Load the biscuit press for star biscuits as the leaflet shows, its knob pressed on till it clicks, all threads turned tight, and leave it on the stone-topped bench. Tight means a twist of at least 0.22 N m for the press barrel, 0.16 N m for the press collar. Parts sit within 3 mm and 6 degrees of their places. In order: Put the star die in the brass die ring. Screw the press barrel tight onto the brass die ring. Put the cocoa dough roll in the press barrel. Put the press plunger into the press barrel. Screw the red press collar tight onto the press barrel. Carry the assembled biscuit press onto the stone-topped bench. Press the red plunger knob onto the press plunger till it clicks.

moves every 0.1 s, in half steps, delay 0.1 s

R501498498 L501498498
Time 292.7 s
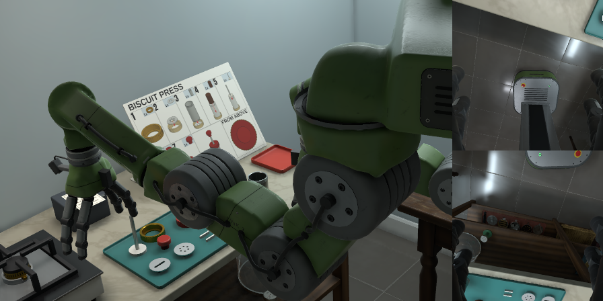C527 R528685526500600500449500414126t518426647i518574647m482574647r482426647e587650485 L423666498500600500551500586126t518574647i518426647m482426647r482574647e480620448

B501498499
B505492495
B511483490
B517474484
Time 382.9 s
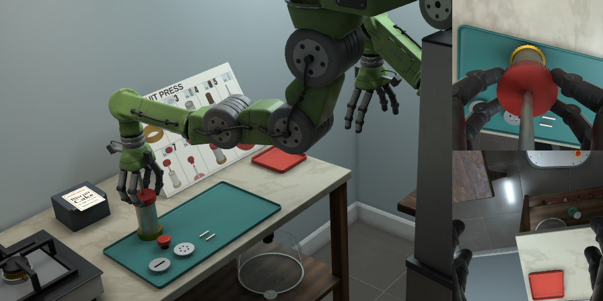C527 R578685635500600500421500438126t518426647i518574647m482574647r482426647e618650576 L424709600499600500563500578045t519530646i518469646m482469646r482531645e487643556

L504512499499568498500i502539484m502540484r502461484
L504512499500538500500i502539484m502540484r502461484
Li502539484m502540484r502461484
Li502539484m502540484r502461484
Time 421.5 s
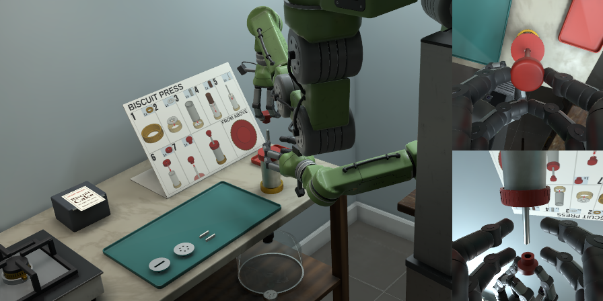C527 R513701635459500591409500459027t518478646i518521647m482522647r482478647e613681585 L512679645500600500550500586027t519521646i518478647m482495641r482505641e525636572

L499474498
hold
hold
hold
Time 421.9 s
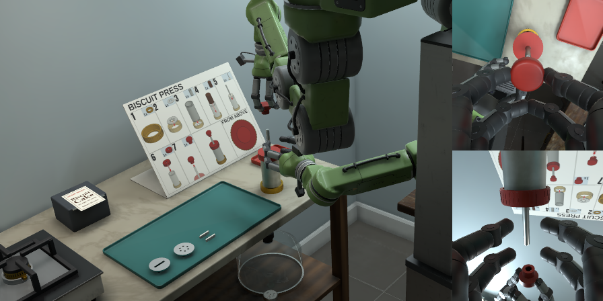C527 R513701635459500591409500459027t518478646i518521647m482522647r482478647e613681585 L512673645500600500550500586027t519521646i518478647m482495641r482505641e525632572

R496500512t500501500i500499500m500499500r500501500 L502516499
R489502527t500505499i500492498m500492498r500508498 L502534499
R486504537t500501500i500498500m500498500r500502500 L502544499
R486504537t500503500i500495499m500495499r500505499 L499544498
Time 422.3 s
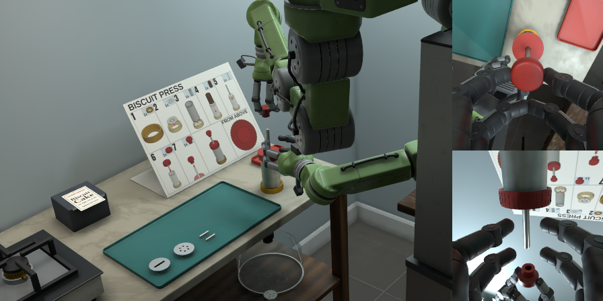C527 R512701638459500591409500459024t518480646i518520646m482520646r482480646e612681585 L512677645500600499550500586027t519521646i518478647m482495641r482505641e525635572

R486504533t500510497i500486495m500486495r500514495 L499538498
R489502527t500501500i500498500m500498500r500502500 L501530497
R495500515t500506498i500491497m500490497r500509497 L501522497
Rt500495502i500508503m500508503r500492503 L503516497
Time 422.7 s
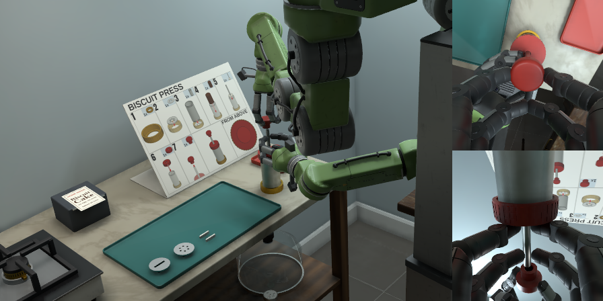C527 R509702645459500591409500459007t518487644i518510644m482510643r482490643e609681585 L512685645500600499550501586027t519521646i518478647m482495641r482505641e525640572

Ri500508503r500492503 L501508497
Ri500510503m500509503r500490503 Lt500469485i499544475
Ri500504501m500504501r500496501
hold
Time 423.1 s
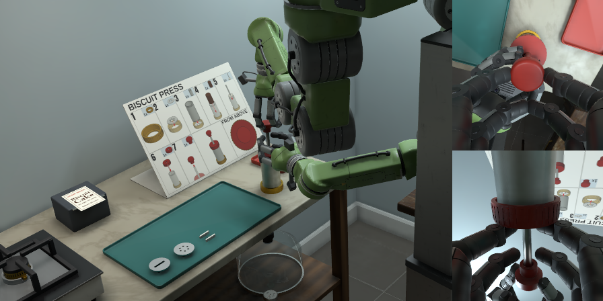C527 R509702646459500591409500459019t518483646i518518647m482517646r482482647e608681585 L512687645500600500550500586027t519521646i518478647m482495641r482505641e525641571

Rt500502500i500496500m500497500r500504500
Rt500504500i500494500m500495500r500505500
Rt500504500r500505500
Rt500504500i500494500m500495500r500506500
